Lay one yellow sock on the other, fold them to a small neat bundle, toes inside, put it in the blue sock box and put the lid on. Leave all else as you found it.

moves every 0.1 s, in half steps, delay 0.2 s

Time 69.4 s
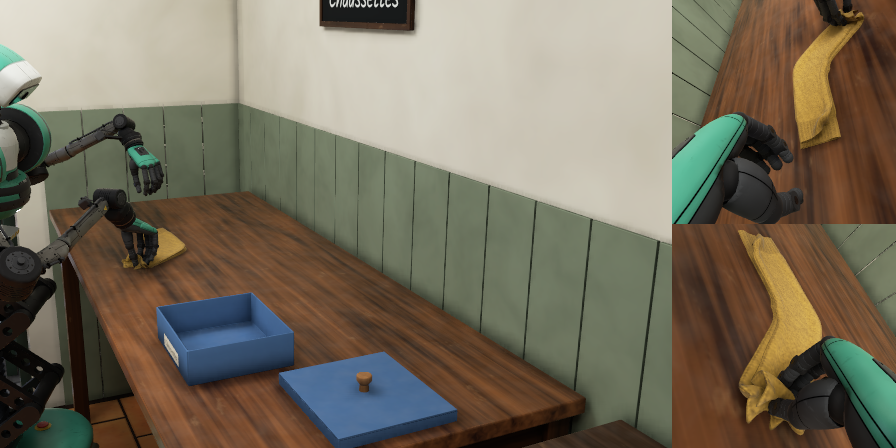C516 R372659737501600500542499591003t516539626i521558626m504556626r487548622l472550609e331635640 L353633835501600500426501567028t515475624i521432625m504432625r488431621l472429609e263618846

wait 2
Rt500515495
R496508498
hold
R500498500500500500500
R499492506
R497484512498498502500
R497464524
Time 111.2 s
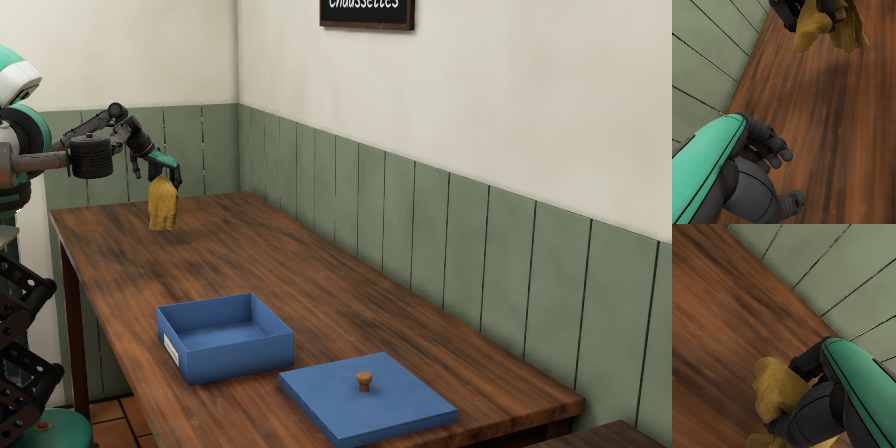C516 R380626799501600500586499552016t515526625i521557626m504556626r487551622l472553609e358582701 L351625851500600501410500544033t515477624i521429626m504430625r487429622l472427609e260615847

R500498500t500503500i500497500m500498500r500497500l500498500
hold
hold
Rt500504499i500497499m500498499l501498500
Rm500498499
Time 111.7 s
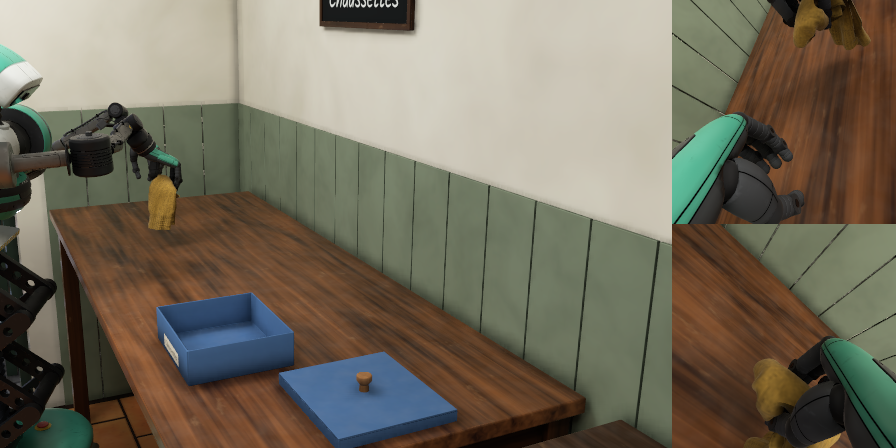C516 R380625799501600500586499552011t515528625i521554626m504553626r487548622l472550609e358581700 L351625851500600501410500544033t515477624i521429626m504430625r487429622l472427609e260615847

hold
hold
hold
Rt499503500
hold
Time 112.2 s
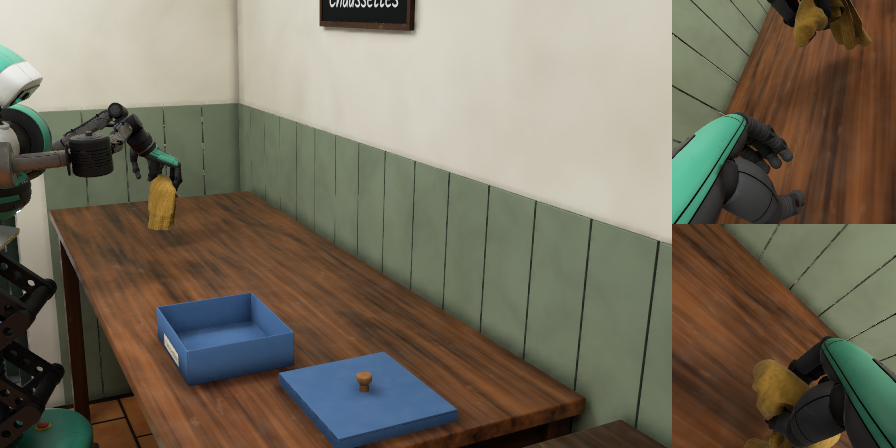C516 R380625799501600500586499552008t516529624i521552625m504552625r487548622l472549610e358581700 L351625851500600501410500544033t515477624i521429626m504430625r487429622l472427609e260615847

hold
hold
Ri500498500m500498500
hold
hold
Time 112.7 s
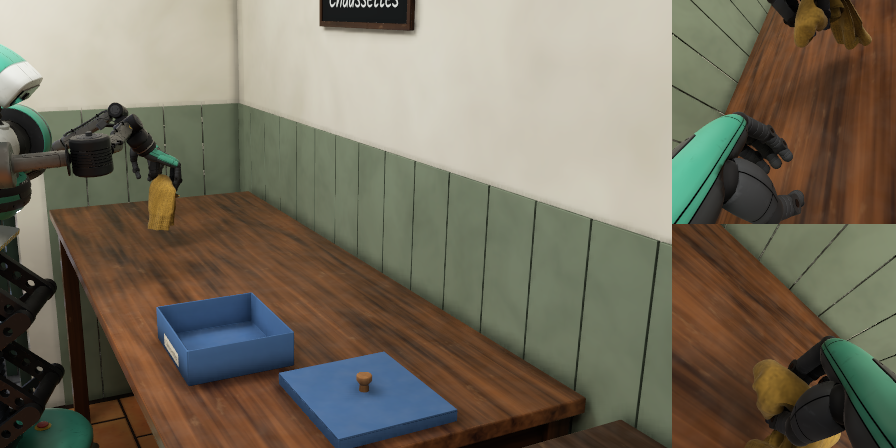C516 R380625799501600500586499552008t516529625i521552626m504552625r487548622l472549610e358581700 L351625851500600501410500544033t515477624i521429626m504430625r487429622l472427609e260615847

Rt500504499
Ri500497499
hold
hold
hold
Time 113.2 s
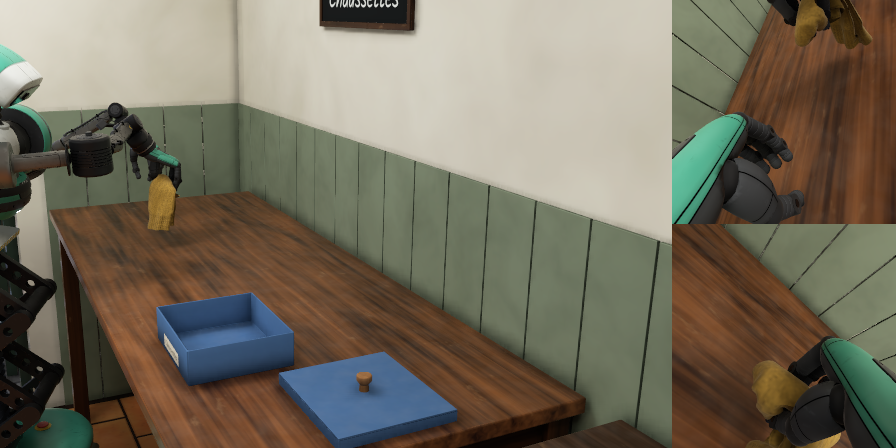C516 R380625799501600500586499552006t516530624i521552626m504551626r487548622l472549610e358581700 L351625851500600501410500544033t515477624i521429626m504430625r487429622l472427609e260615847

hold
hold
hold
hold
hold
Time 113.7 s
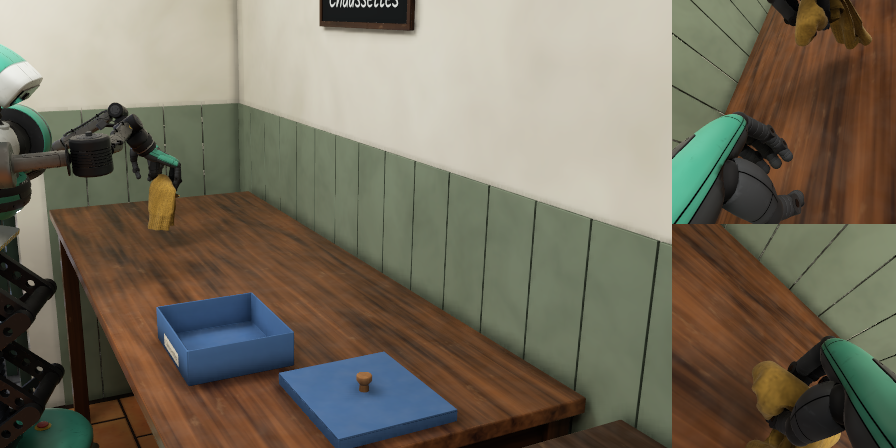C516 R380625799501600500586499552006t516530624i522551626m504551626r487548622l472549610e358581700 L351625851500600501410500544033t515477624i521429626m504430625r487429622l472427609e260615847

hold
hold
hold
hold
hold
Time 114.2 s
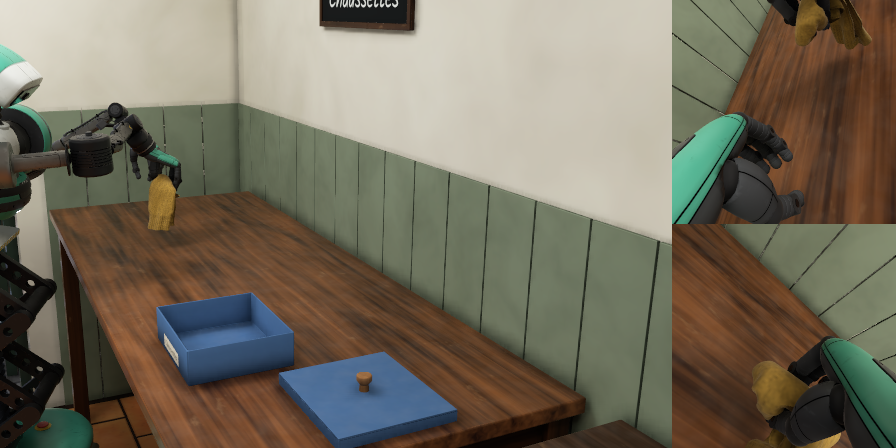C516 R380625799501600500586499552006t516530624i522551626m504551626r487548622l472549610e358581700 L351625851500600501410500544033t515477624i521429626m504430625r487429622l472427609e260615847

hold
hold
hold
R506496485500502500500
R514494465
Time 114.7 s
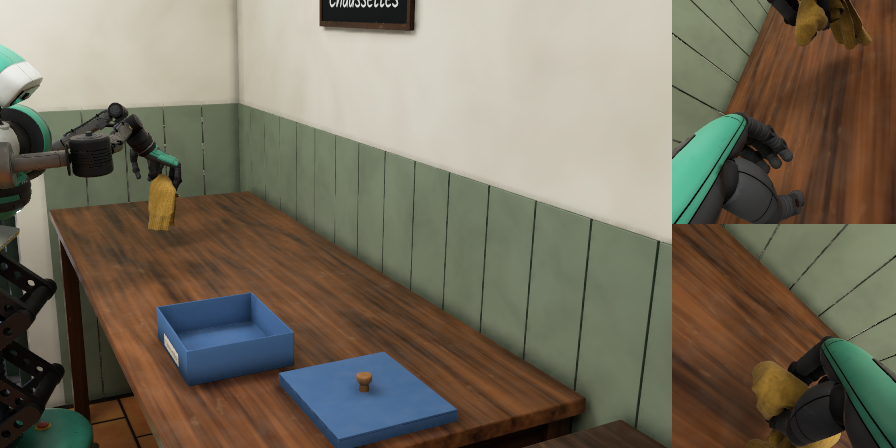C516 R380625799501600500586499552006t516530624i522551626m504551626r487548622l472549610e358581700 L351625851500600501410500544033t515477624i521429626m504430625r487429622l472427609e260615847

R527488439500502502500t499503500 L500498498
R538484416500504502500
R541482406500506500500e516494411
R541482404500506500500m500498499e510492411
R541482404500504502500e504494410
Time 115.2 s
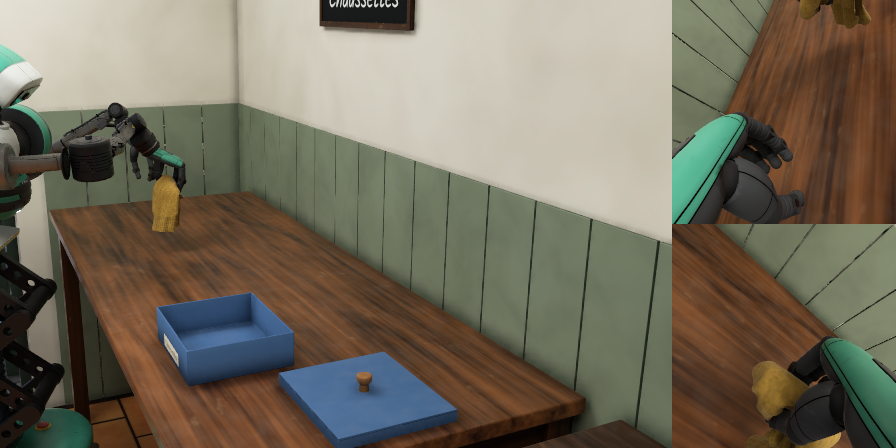C516 R387623784500600500587500549006t516530625i522551626m504551626r487548622l472549610e362581688 L351625851500600501410500544033t515477624i521429626m504430625r487429622l472427609e260615847

R539484404500504502500e500498415
R539486404500506500500e494496415
R537488404498506500500m500498500
R534488401498506502500
R532488399500508502500t500504499
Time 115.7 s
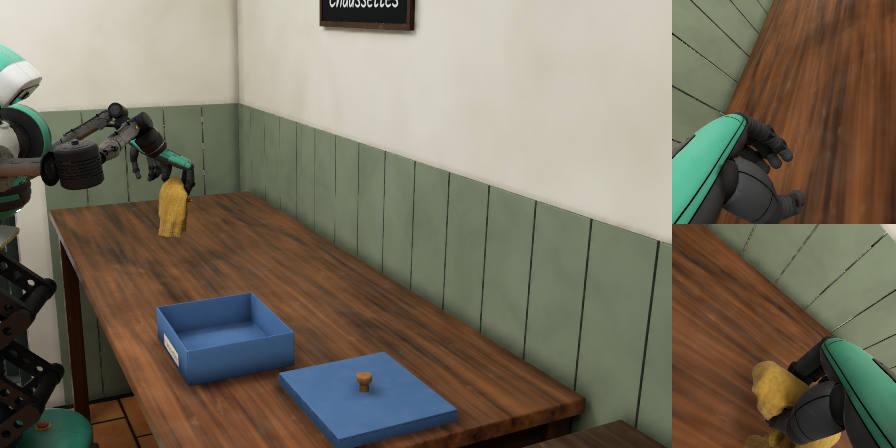C516 R398619758500600501589499545006t515530625i522551626m504551625r487548622l473549610e362580664 L351625851500600501410500544033t515477624i521429626m504430625r487429622l472427609e260615847

R530492399500508500500
R528494399498508500500
R526494398498508500500e466498430
R526494398500508500500e462496431
R524496398500510500500e459502435
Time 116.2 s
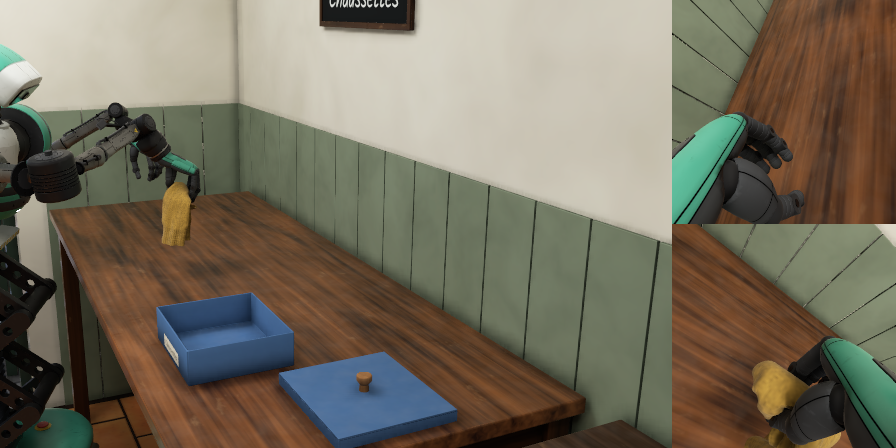C516 R407616727500600500593500538005t516531625i522551626m504550626r487548622l473549610e354581638 L351625851500600501410500544033t515477624i521429626m504430625r487429622l472427609e260615847

R522500398500510502500e459506441
R526500398500510502500e458504447
R530498399498510500500e459506453
R532498401498510500500e462502461
R536500401500510500500e465502468
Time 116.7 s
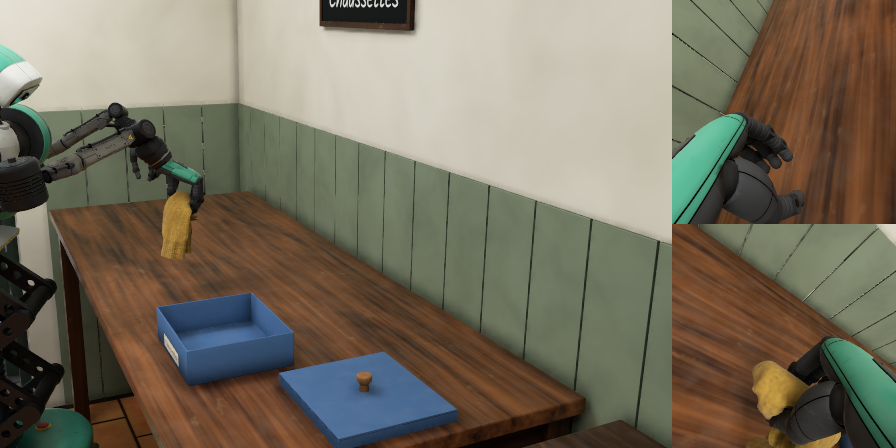C516 R413616702500600501595500530005t516531625i522551626m504550626r487548622l473549610e345582625 L351625851500600501410500544033t515477624i521429626m504430625r487429622l472427609e260615847

R540500402500512500500e469502472
R543500404498512500500e478502481
R549498407498512500500e489502491
R551498409500512500500e491500493
R553500409500512500500
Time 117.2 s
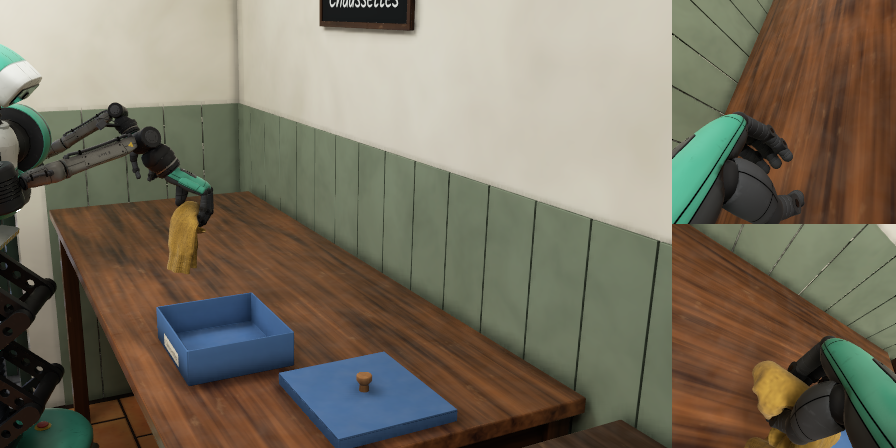C516 R424616675500600500598500520005t516531625i522551626m504550626r487548622l473549610e336583616 L351625851500600501410500544033t515477624i521429626m504430625r487429622l472427609e260615847

R557498412500514498500
R558500414500514500500
R560498414498512500500
R560500416498512498500
R555500422498512498500
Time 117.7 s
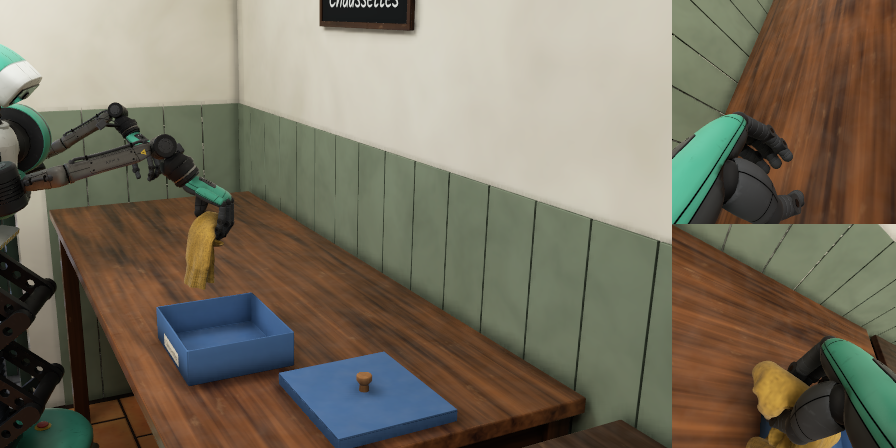C516 R439616650499600501600501508005t516531625i522551626m504550626r487548622l473549610e337583617 L351625851500600501410500544033t515477624i521429626m504430625r487429622l472427609e260615847

R543498441500510500500
R528498463500506500500
R514498484498504498500
hold
hold
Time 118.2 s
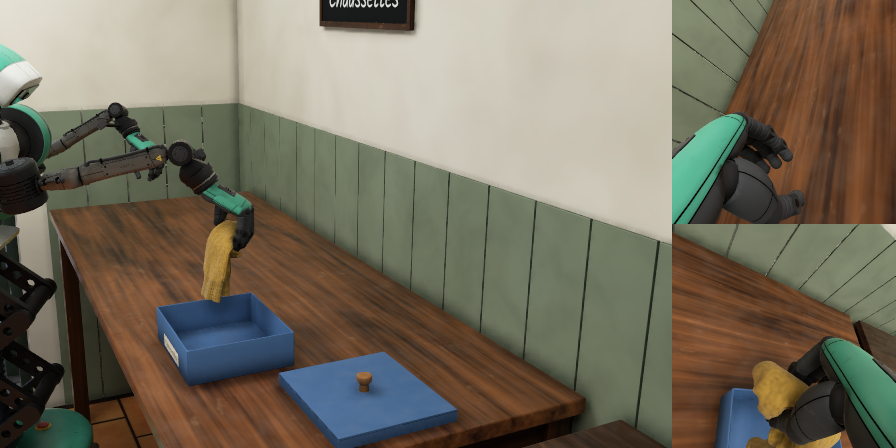C516 R451616634499600501600501500005t516531625i522551626m504550626r487548622l473549610e344583624 L351625851500600501410500544033t515477624i521429626m504430625r487429622l472427609e260615847

hold
R500500500
hold
hold
hold
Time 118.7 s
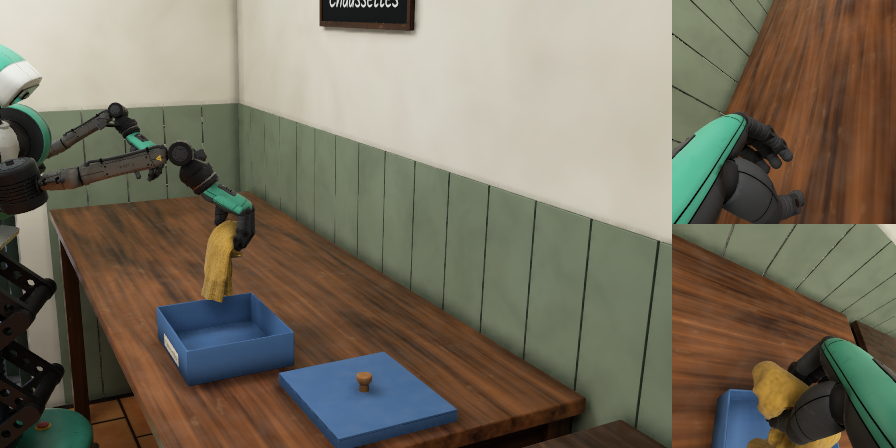C516 R451616634500600500600500499005t516531625i522551626m504550626r487548622l473549610e344583624 L351625851500600501410500544033t515477624i521429626m504430625r487429622l472427609e260615847

hold
hold
hold
hold
hold
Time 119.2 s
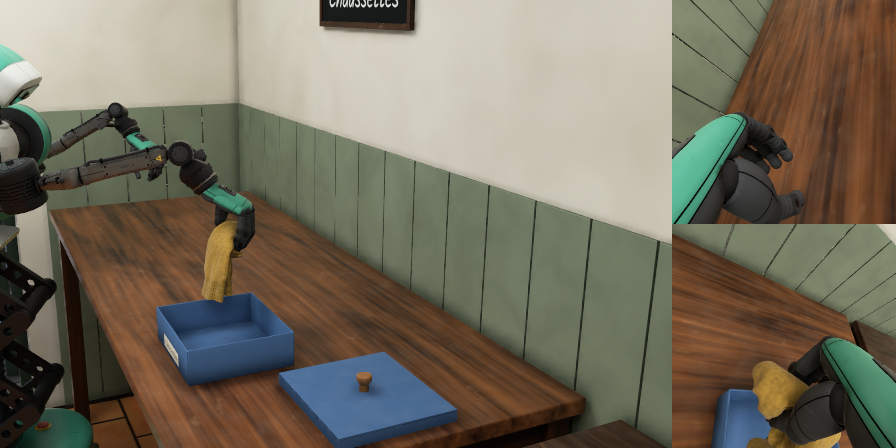C516 R451616634500600500600500499005t516531625i522551626m504550626r487548622l473549610e344583624 L351625851500600501410500544033t515477624i521429626m504430625r487429622l472427609e260615847

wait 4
R498512498
R499530494e495504493
R497554488
R496572481
R495582477
R495580473
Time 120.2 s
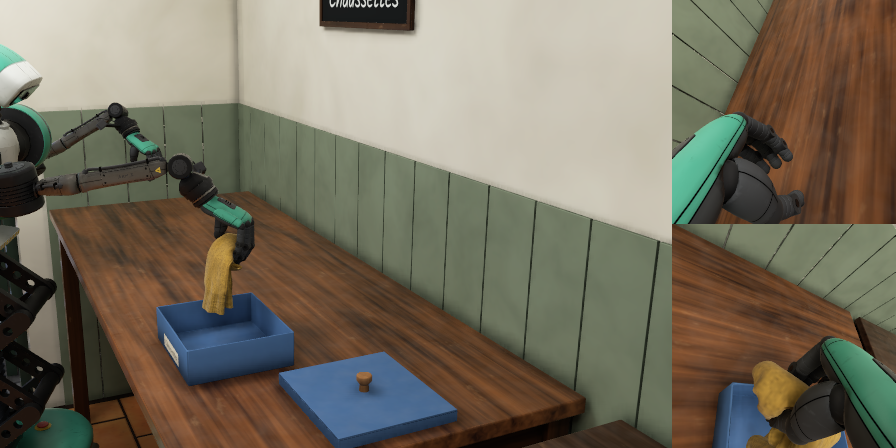C516 R451625632500600500600500499004t516531625i522551626m504550626r487548622l473549610e343584623 L351625851500600501410500544033t515477624i521429626m504430625r487429622l472427609e260615847

R494568463
R493552455
R494540449
R494536445500498500500
R496536445
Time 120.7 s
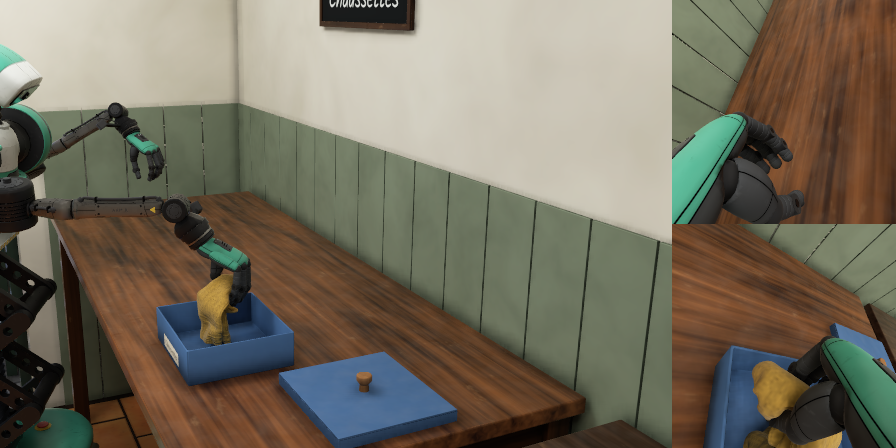C516 R449643622500600500600500499004t516531625i522551626m504550626r487548622l473549610e341592621 L351625851500600501410500544033t515477624i521429626m504430625r487429622l472427609e260615847

R496536447
R496538449
R494538451
R496532463
R497524473
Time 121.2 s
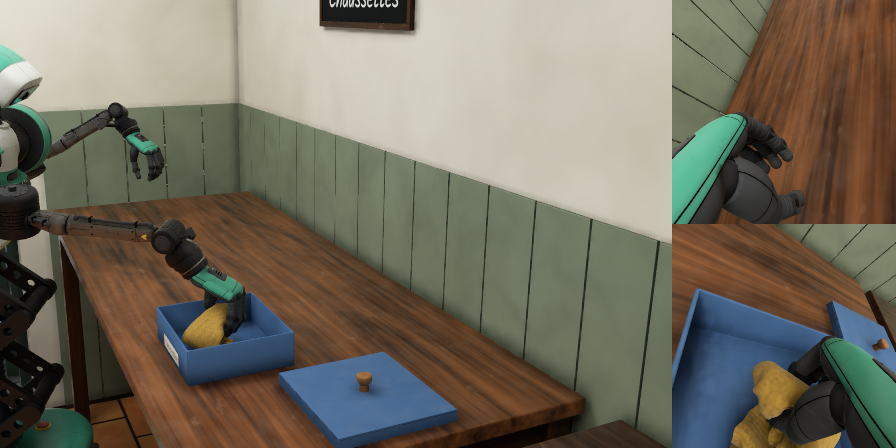C516 R448653608500600500600500500004t516531625i522551626m504550626r487548622l473549610e342596623 L351625851500600501410500544033t515477624i521429626m504430625r487429622l472427609e260615847

R499514488
hold
hold
hold
hold
hold
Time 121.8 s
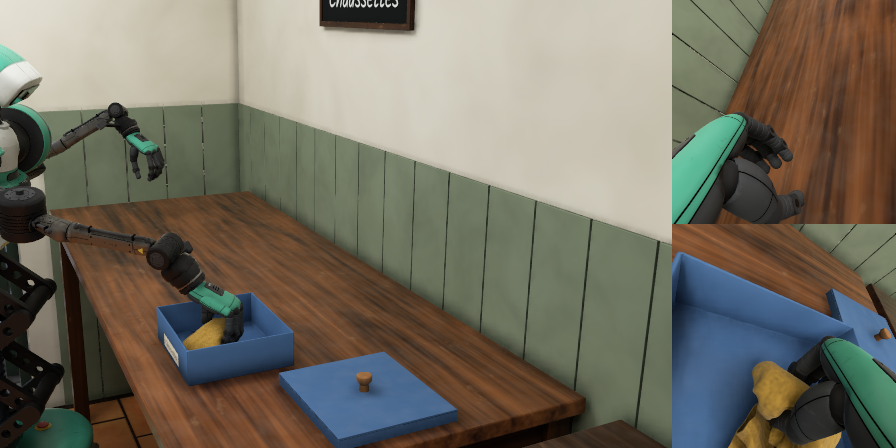C516 R447658603500600500600500500004t516531625i522551626m504550626r487548622l473549610e344598626 L351625851500600501410500544033t515477624i521429626m504430625r487429622l472427609e260615847

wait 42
R496490500500498498500
R494482499500496498500
R488480499500490500500
R484484500500482500500
R480492500500478500500
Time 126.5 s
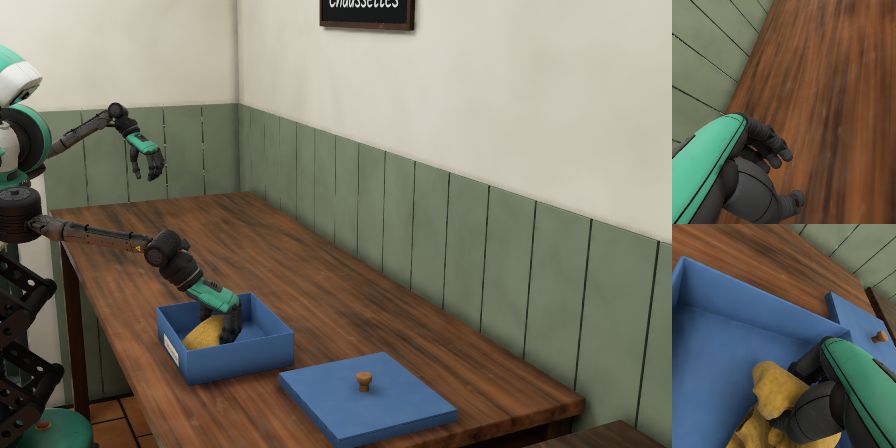C516 R446656603500600500600500503004t516531625i522551626m504550626r487548622l473549610e343598624 L351625851500600501410500544033t515477624i521429626m504430625r487429622l472427609e260615847

R480500502500478500500e489496489
R484510500500486500500e493500491
R490514499500492500500e498504498
R496510500502496500500
R500502500
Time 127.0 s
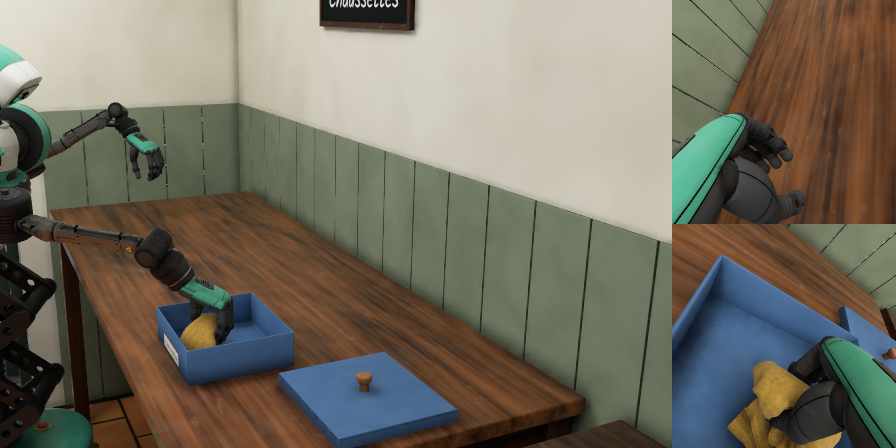C516 R442656603500600500598500519004t516531625i522551626m504550626r487548622l473549610e339597621 L351625851500600501410500544033t515477624i521429626m504430625r487429622l472427609e260615847

hold
hold
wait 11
Rt499496501i500507502m500508502r499509502l497509502
Rt499482501i500526503m500527502r499528503l495526503
Rt499472500i500534501m500536500r499541500l498537500
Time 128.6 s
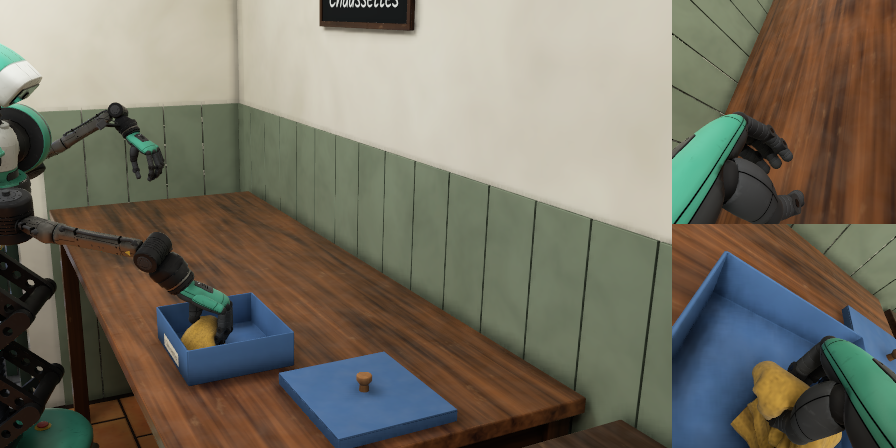C516 R442656603500600500598499520004t516531625i522551626m504550626r487548622l472549610e340598621 L351625851500600501410500544033t515477624i521429626m504430625r487429622l472427609e260615847

Rt500474499i499533498m500534498r501534498l502533496
Ri499521497r502519497l504520495
Rr502508498l503509497
Rl501507497
Rl500505498
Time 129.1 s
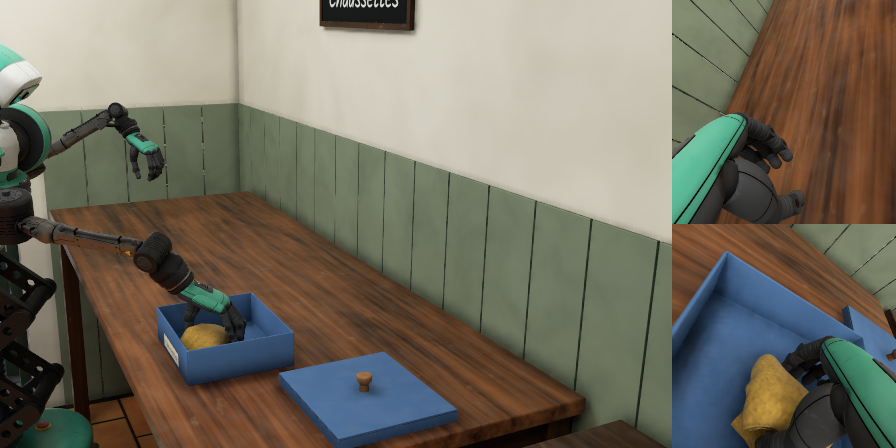C516 R442656603500600500598499520076t515501625i521592626m504592626r487591622l472589609e340598621 L351625851500600501410500544033t515477624i521429626m504430625r487429622l472427609e260615847

Rr500501500
R500498500t500501500
hold
hold
R498498500
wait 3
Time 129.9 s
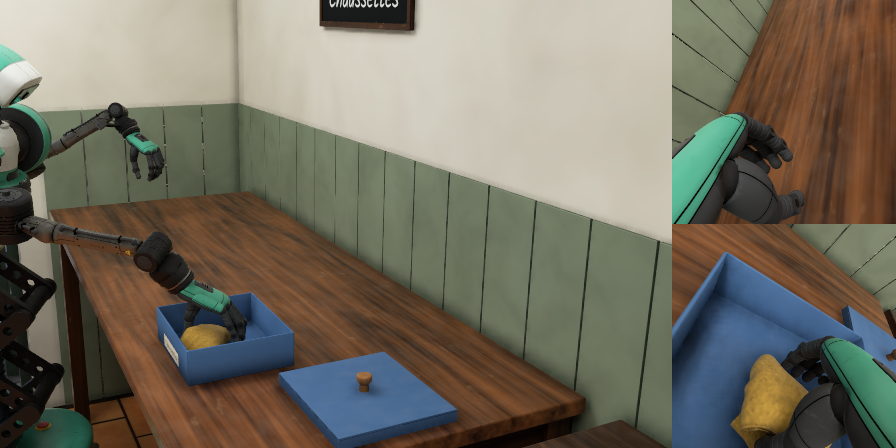C516 R442656603500600500598499520078t515500625i521594626m504593626r488594622l473593608e339597621 L351625851500600501410500544033t515477624i521429626m504430625r487429622l472427609e260615847

R500498500
hold
hold
hold
hold
R500498500
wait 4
R500498500
hold
hold
R500498500
R500486500
R500472500
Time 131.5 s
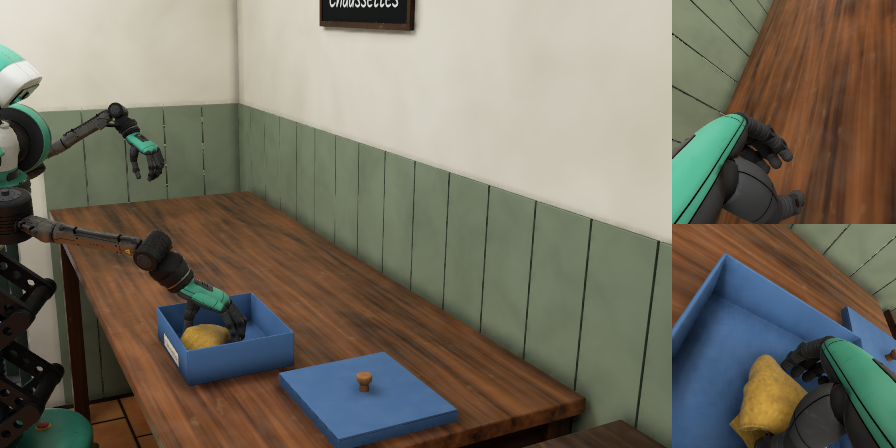C516 R442656603500600500598499520078t515500625i521594626m504593626r488594622l473593608e339597621 L351625851500600501410500544033t515477624i521429626m504430625r487429622l472427609e260615847

R498460500
R498450500
R498442500
R500434500
R500426502500504502500
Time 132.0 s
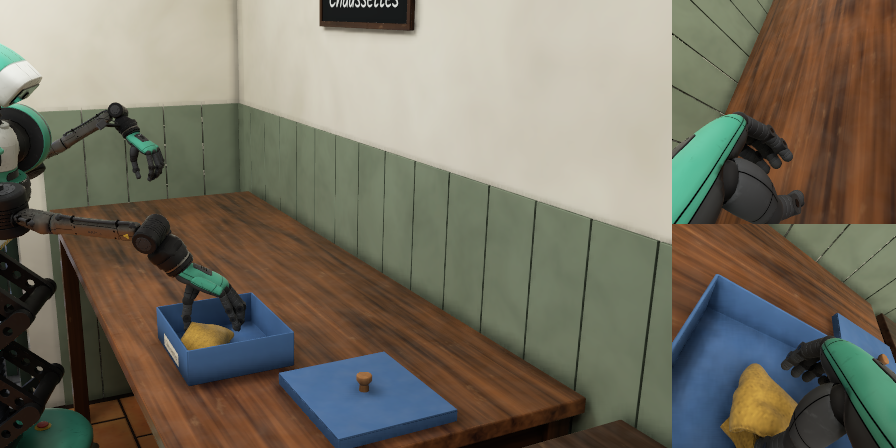C516 R441646603501600500598499520078t515500625i521594626m504593626r488594622l473593608e338594619 L351625851500600501410500544033t515477624i521429626m504430625r487429622l472427609e260615847

R503418508500506502500
R510430531498508500500
R519452561500512500500e504476500
R527476580500514500500e511484507
R530492588500516500500
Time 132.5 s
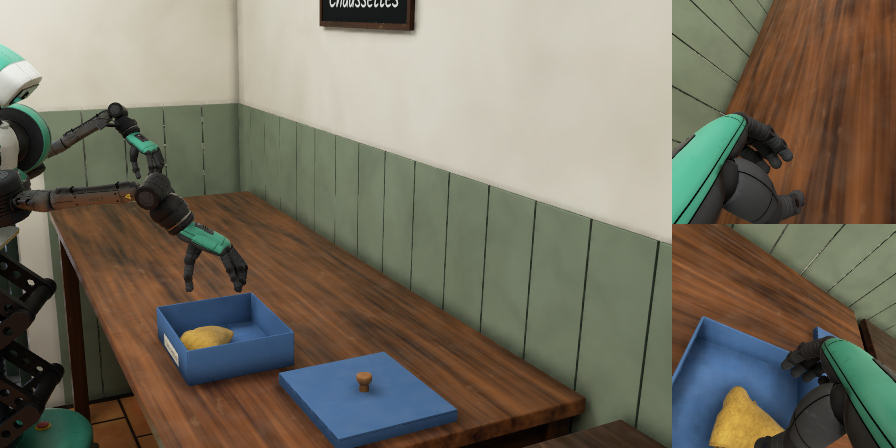C516 R444626610500600500599500513078t515500625i521594626m504593626r488594622l473593608e338586618 L351625851500600501410500544033t515477624i521429626m504430625r487429622l472427609e260615847

R530500588500516500500
R529502584500514500500
R523500565500510500500
R513500542500506500500
R506500519
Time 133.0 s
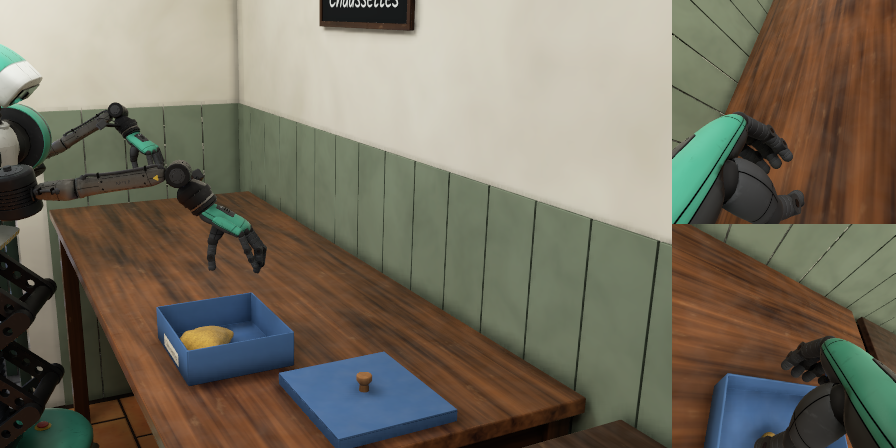C516 R451626631500600500600500501078t515500625i521594626m504593626r488594622l473593608e343586622 L351625851500600501410500544033t515477624i521429626m504430625r487429622l472427609e260615847

hold
hold
hold
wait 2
B501496501
B503489502
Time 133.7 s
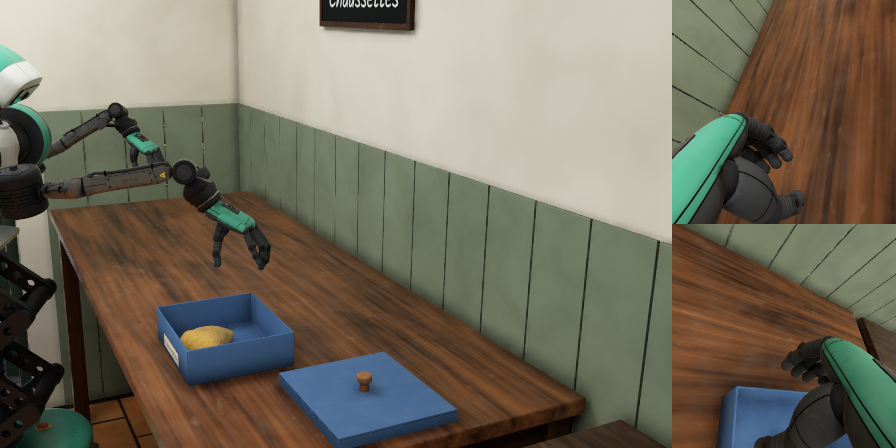C516 R452626634500600500600500499078t515500625i521594626m504593626r488594622l473593608e345586625 L351625851500600501410500544033t515477624i521429626m504430625r487429622l472427609e260615847

B505480504
B507472506
B508465507
B510458508
B512452510
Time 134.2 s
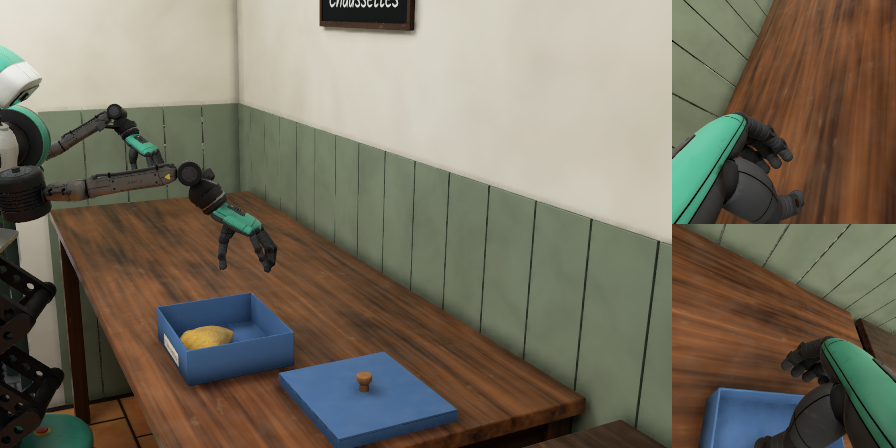C516 R458625626500600499600500501078t515500625i521594626m504593626r488594622l473593608e350586614 L353625841500600501409500542033t515477624i521429626m504430625r487429622l472427609e262615835

B513447512
B514442512
B516438512
R500500498 B517435513
B517433514
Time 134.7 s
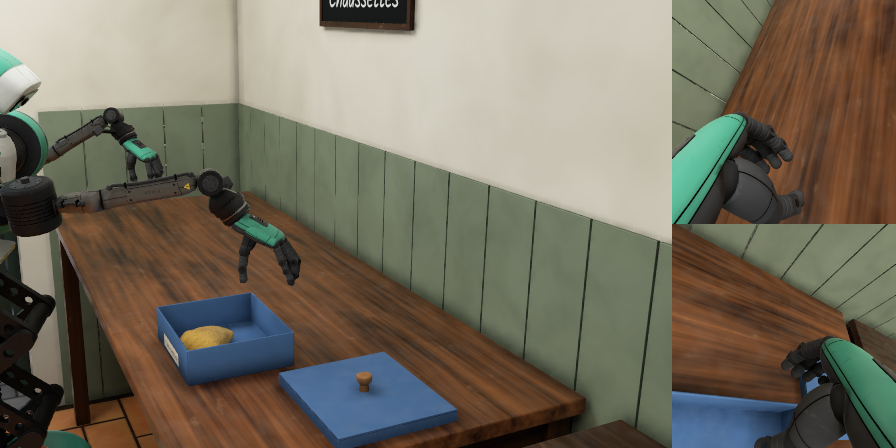C516 R470625607500600499600500505078t515500625i521594626m504593626r488594622l473593608e362586595 L357625819500600501408500539033t515477624i521429626m504430625r487429622l472427609e266615812

B517432514
B517432514
B516433514
B516435514
B516439513
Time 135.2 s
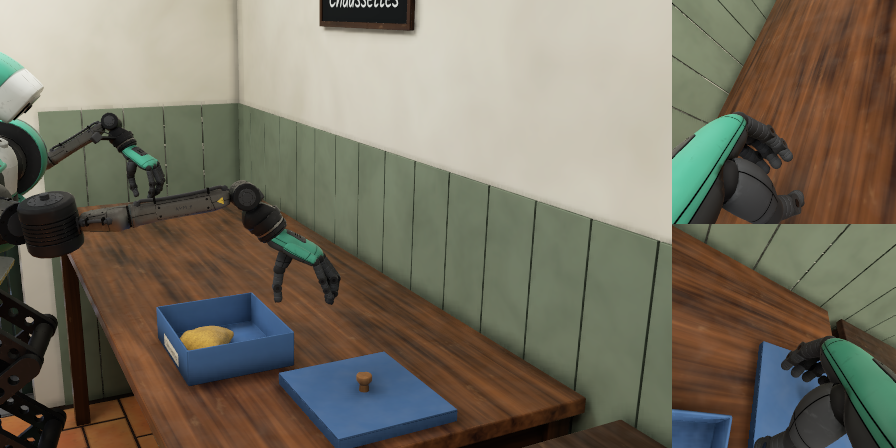C516 R490625582500600500600500510078t515500625i521594626m504593626r488594622l473593608e382586564 L366625787500600501406500534033t515477624i521429626m504430625r487429622l472427609e274615777

B515442512
B513447511
B511452510
B510459508
B509465507
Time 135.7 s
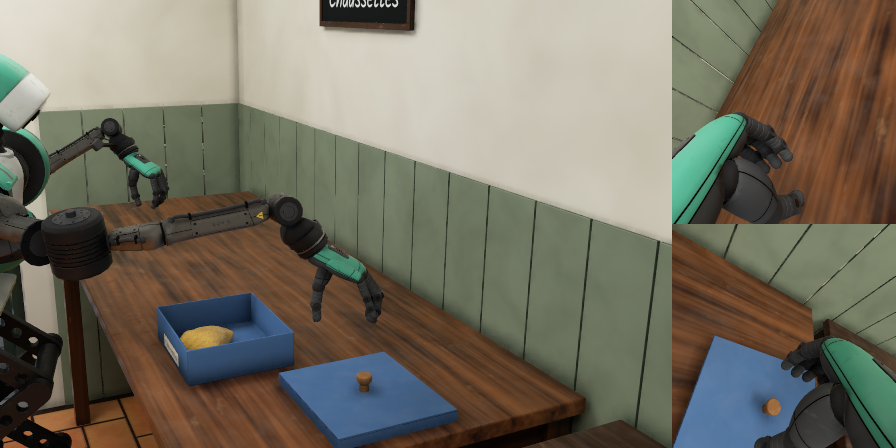C516 R507626561500600500599500515078t515500625i521594626m504593626r488594622l473593608e401586538 L374625760500600501404500530033t515477624i521429626m504430625r487429622l472427609e283615745

B507473506
B504480504
B502489502
hold
hold
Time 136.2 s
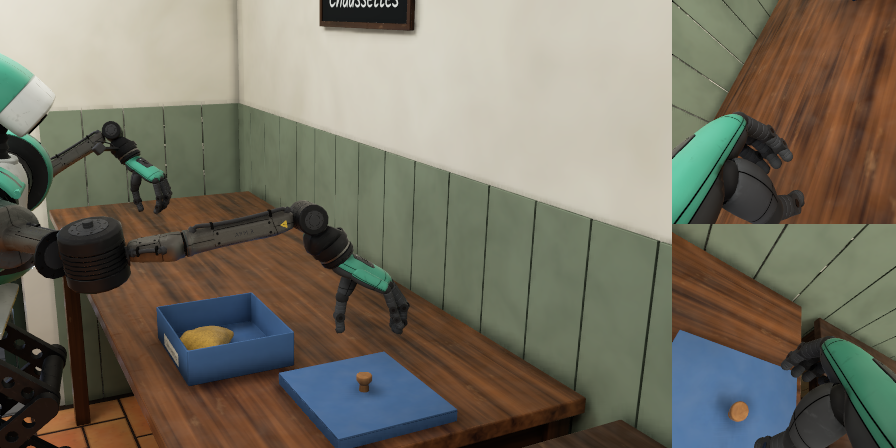C516 R516626551500600500599500517078t515500625i521594626m504593626r488594622l473593608e412586523 L379625747500600501404500527033t515477624i521429626m504430625r487429622l472427609e289615727

hold
hold
hold
hold
hold
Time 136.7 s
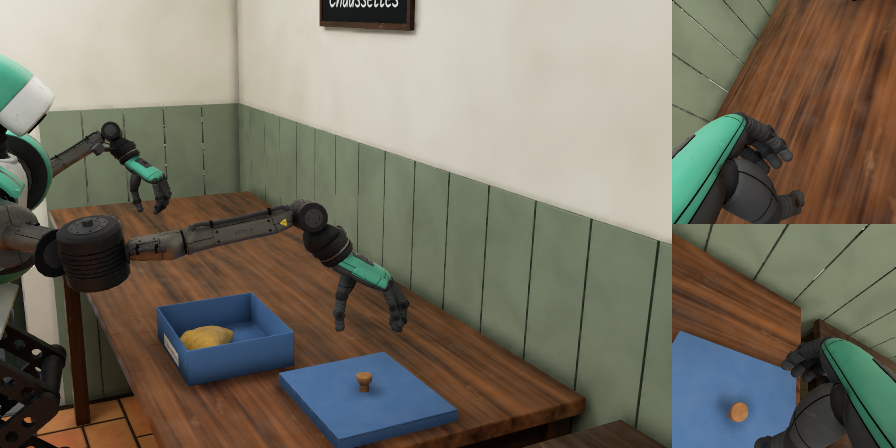C516 R516625552500600500599500517078t515500625i521594626m504593626r488594622l473593608e412586523 L378625747500600501404500527033t515477624i521429626m504430625r487429622l472427609e289615727

hold
R499516502t500503500i500497500m500497500r500497500l500496501
R499538502t500509500i500492500m500491500r500491500l500490501
R497564503t500511500i500489500m500488500r500489500l500487501
R496580505t500511500i500489500m500488500r500489500
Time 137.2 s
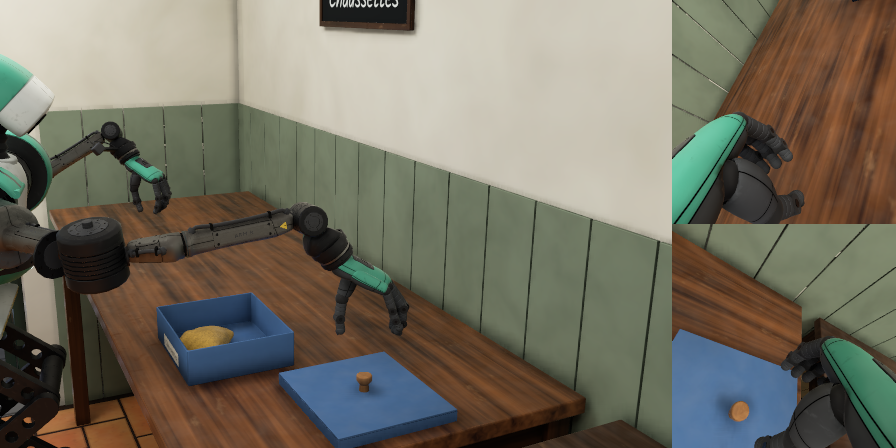C516 R516628552500600500599500517075t515502625i521592626m504592626r488592622l473589609e412586523 L378625747500600501404500527033t515477624i521429626m504430625r487429622l472427609e289615727

R497576503t500509500i500490500m500495500r500494500l500498499
R499564504t500503500i500495500m500495500r500495500l499500500
R499548502t500502500i500497500r500496500
R500534500i500498500m500498500l500499500
R500518500t500508499i500494499m500497499
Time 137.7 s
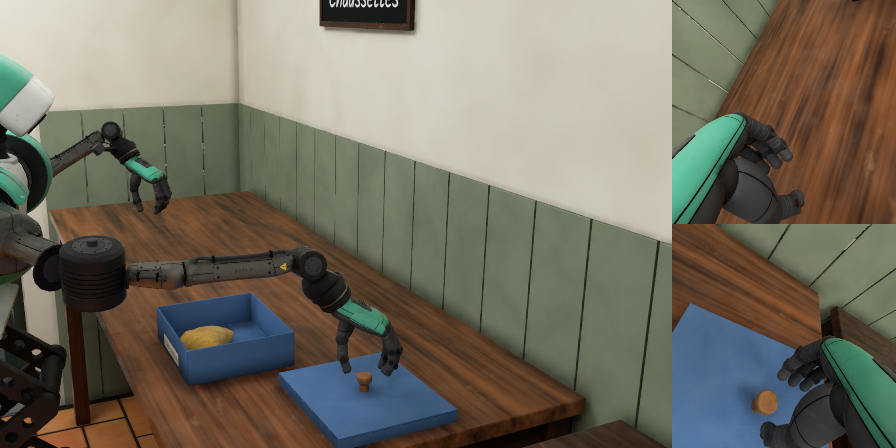C516 R515647553500600500599500517048t515515625i521578626m504578626r488579622l472580609e411593523 L378625747500600501404500527033t515477624i521429626m504430625r487429622l472427609e289615727

Rt500501500i500499500m500499500
Rt500501500
Rm500501500
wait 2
Rt500505500i500494500m500495500r500495500l500495500
hold
Rt500505500i500494500m500495500r500495500l500495500
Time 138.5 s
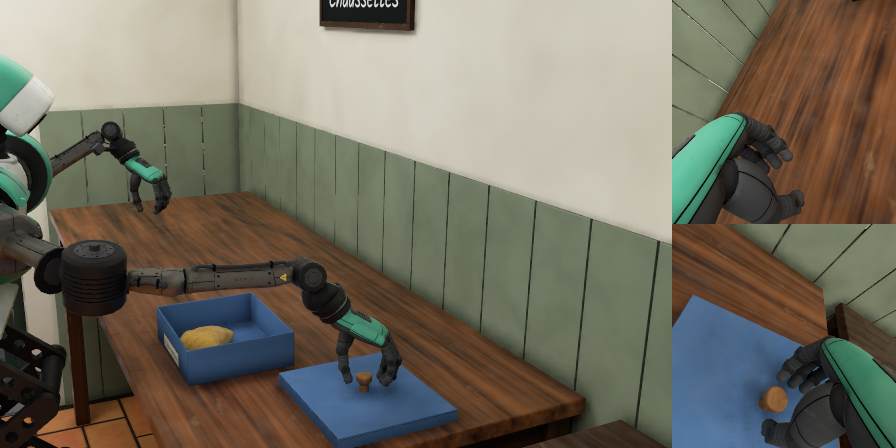C516 R515650553500600500599500517043t515518624i521576626m504576625r488577622l473578609e411595524 L378625747500600501404500527033t515477624i521429626m504430625r487429622l472427609e289615727

Rt500504500i500494500m500495500r500494500l500495500
Rt500504500i500494500m500495500r500495500l500495500
Rt500504500i500494500m500495500r500494500l500495500
Rt500505500m500495500r500494500l500495500
Rt499500500i500500499m500495500r500494500l500495500
